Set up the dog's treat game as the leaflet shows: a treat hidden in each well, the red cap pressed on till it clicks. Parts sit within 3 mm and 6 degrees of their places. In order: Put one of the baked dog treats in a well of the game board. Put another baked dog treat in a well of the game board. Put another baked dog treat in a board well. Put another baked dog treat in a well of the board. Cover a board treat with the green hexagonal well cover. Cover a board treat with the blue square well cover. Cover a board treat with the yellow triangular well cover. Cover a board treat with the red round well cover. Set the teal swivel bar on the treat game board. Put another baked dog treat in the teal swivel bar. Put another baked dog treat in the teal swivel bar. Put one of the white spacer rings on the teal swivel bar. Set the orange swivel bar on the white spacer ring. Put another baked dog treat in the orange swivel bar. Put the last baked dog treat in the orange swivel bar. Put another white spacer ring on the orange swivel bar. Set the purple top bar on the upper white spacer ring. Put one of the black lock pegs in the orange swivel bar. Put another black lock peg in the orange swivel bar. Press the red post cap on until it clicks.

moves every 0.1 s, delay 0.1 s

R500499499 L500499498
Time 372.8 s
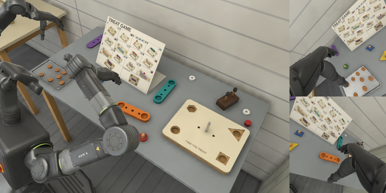C549 R459691425500600500569500573096t515488623i521606624m504606625r487607622l472604602e486666345 L383679507500600500432500427096t515512623i521394624m504394625r487393622l472396602e304679485

R499497498 L500496498
R499492497e501499503 L499491498e504499503
R498485497501500499500e501495503 L498484497501500499500e505495503
R498479497e499489503 L498479497e504489502
R498476497e498485502 L498475496e504483500
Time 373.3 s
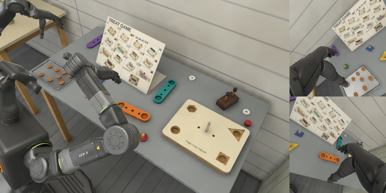C549 R459688425500600500569500573096t515488623i521606624m504606625r487607622l472604602e486665345 L383676507501600500432500427096t515512623i521394624m504394625r487393622l472396602e305678486

R500471498e496481501 L499471497e506479499
R500471499e495480500 L500471498e507478499
R501475499e496481499 L500475499e505480498
R501478499e496482498 L500477499e502480498
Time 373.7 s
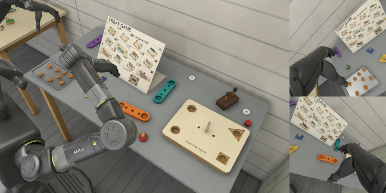C549 R458677424501600501569499573096t515488623i521606624m504606625r487607622l472604602e484658346 L382665506501600500432501427096t515512623i521394624m504394625r487393622l472396602e307670485

R500478499e496481498 L501477499e502479497
R499477498e496480498 L500476499e502479497
R500476499e495479497 L500476499e502479497
R500479499e496481497 L500479499e501481497
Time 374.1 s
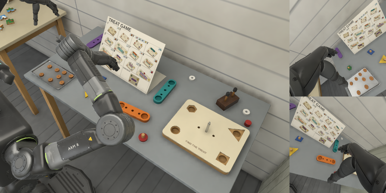C549 R458668424501600500569499573096t515488623i521606624m504606625r487607622l472604602e482650345 L382656506501600500432501427096t515512623i521394624m504394625r487393622l472396602e308662484

R501481499e497483498 L501481499e502483498
R501480499e497482498 L501479499e502482498
R500477499e496479498 L501477499e503480498
R500477499e496479498 L500477498e503479498
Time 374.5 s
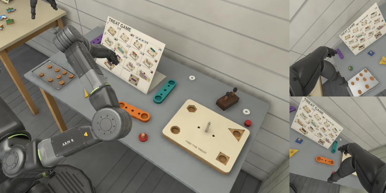C549 R458660424501600500569499573096t515488623i521606624m504606625r487607622l472604602e481642344 L382648506501600500432501427096t515512623i521394624m504394625r487393622l472396602e309654483

R500478499e497480498 L500477499e503480498
R501477499e497480499 L500477499e503480498
R501477499e497479499 L501477499e504480498
R501477499e497479499 L501477499e505480498
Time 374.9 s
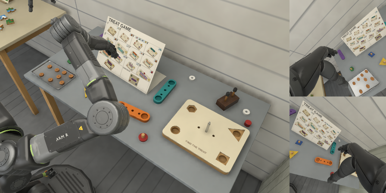C549 R458651425501600500569499573096t515488623i521606624m504606625r487607622l472604602e479634344 L382639507501600500432501427096t515512623i521394624m504394625r487393622l472396602e310646482

R500478499e497480500 L501477499e505481499
R500479499e498481500 L501478499500500501500e506483499
R500481499500500501500e499482500 L500481499e505485500
R500485499e500484500 L500485499e503488500
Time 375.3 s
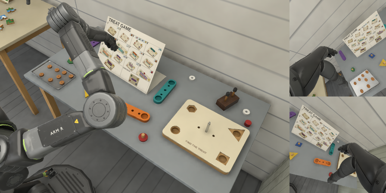C549 R459643425501600500569499573096t515488623i521606624m504606625r487607622l472604602e478626343 L383631507500600500432500427096t515512623i521394624m504394625r487393622l472396602e312638482

R501491499e500491501 L500491499e504495501
Re500498501 Le505501502
hold
hold
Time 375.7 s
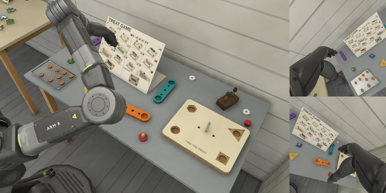C549 R459639425500600500569500573096t515488623i521606624m504606625r487607622l472604602e478622343 L383627507500600500432500427096t515512623i521394624m504394625r487393622l472396602e313636482

L500497498
hold
hold
B502498499
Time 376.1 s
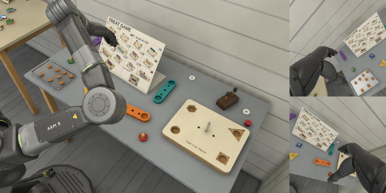C549 R459639425500600500569500573096t515488623i521606624m504606625r487607622l472604602e478622343 L383627507500600500432500427096t515512623i521394624m504394625r487393622l472396602e314636482

B507493497
B513486494
B519478491
B524472488
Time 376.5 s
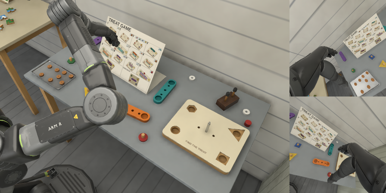C549 R462638424500600500569500572096t515488623i521606624m504606625r487607622l472604602e482622342 L386627507501600500431500428096t515512623i521394624m504394625r487393622l472396602e319636483

B530466486
B535460484
B538456482
B542452480
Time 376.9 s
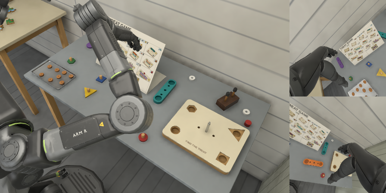C549 R484639419500600500572500569096t515488623i521606624m504606625r487607622l472604602e499622336 L412627504500600500428500431096t515512623i521394624m504394625r487393622l472396602e343636484

B544449479
B546447478
B547445477
B548445477
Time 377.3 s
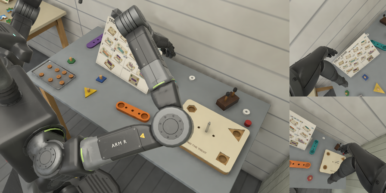C549 R515639410500600500576500565096t515488623i521606624m504606625r487607622l472604602e525622327 L448627500500600500424500435096t515512623i521394624m504394625r487393622l472396602e377636483

B546446478
B545449479
B542452480
B539456481
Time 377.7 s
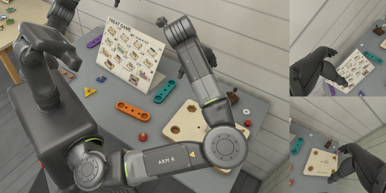C549 R548639398500600500580500560096t515488623i521606624m504606625r487607622l472604602e553622314 L488627492500600500420500440096t515512623i521394624m504394625r487393622l472396602e415636480

B536459483
B531465486
B525471488
B520477490
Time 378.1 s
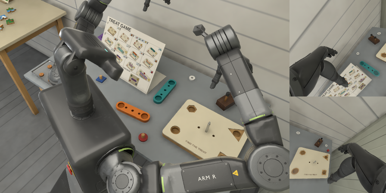C549 R573639388500600500583500556096t515488623i521606624m504606625r487607622l472604602e573622304 L517627485500600500417500444096t515512623i521394624m504394625r487393622l472396602e444636476

B514484493
B507492497
hold
hold
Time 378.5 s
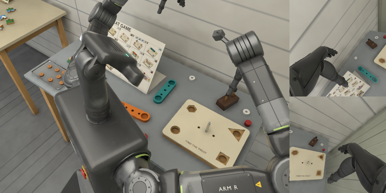C549 R584639382499600501584500554096t515488623i521606624m504606625r487607622l472604602e581622299 L530627480500600500416500446096t515512623i521394624m504394625r487393622l472396602e456636474

hold
hold
hold
hold
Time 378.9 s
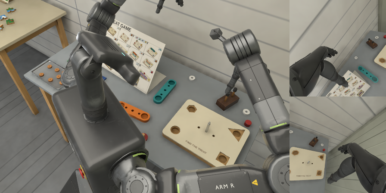C549 R582638383500600500584500554096t515488623i521606624m504606625r487607622l472604602e581622299 L528627481500600500416500446096t515512623i521394624m504394625r487393622l472396602e456636474

hold
hold
hold
hold
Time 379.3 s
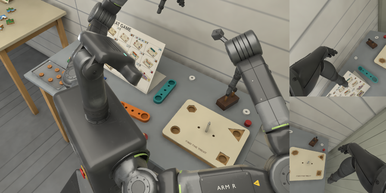C549 R583639383500600500584500554096t515488623i521606624m504606625r487607622l472604602e581622299 L529627481500600500416500446096t515512623i521394624m504394625r487393622l472396602e456636474

hold
hold
Li501500500r500507501l500501500
Li502500500m501500500r500533498l502518507
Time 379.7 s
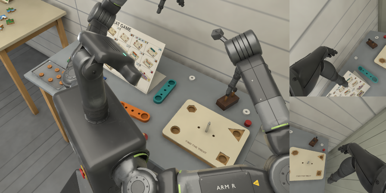C549 R583639383500600500584500554096t515488623i521606624m504606625r487607622l472604602e581622299 L529627481500600500416500446096t515512623i521394624m504394625r487393622l472396602e456636474

Lm502500500r502561474l505549500
Li502500500r502555453l507563475
Lr504532452l506545452
Lr502506471l504517461
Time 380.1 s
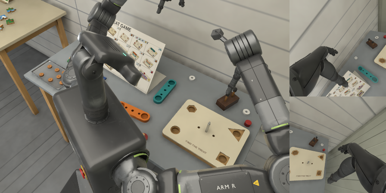C549 R583639383500600500584500554096t515488623i521606624m504606625r487607622l472604602e581622299 L529627481500600500416500446096t515512623i523395624m506394625r490457587l477456593e456636474

Lr500501491l500499481
Lr500500498l500498495
L495502499r500500496l500500496
L485508501500498500500r500500496l501500497e478502503
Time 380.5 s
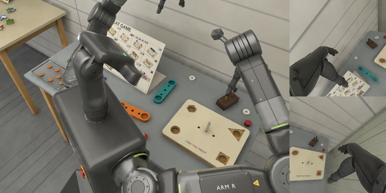C549 R583639383500600500584500554096t515488623i521606624m504606625r487607622l472604602e581622299 L529627481500600500416500446096t515512623i524395624m506394625r490460570l478461562e456636474

L472515505501497500500r500500498e464508505
L460521508501495499500r500500499e452514504
L453527509501495499500
L450530510500494500500
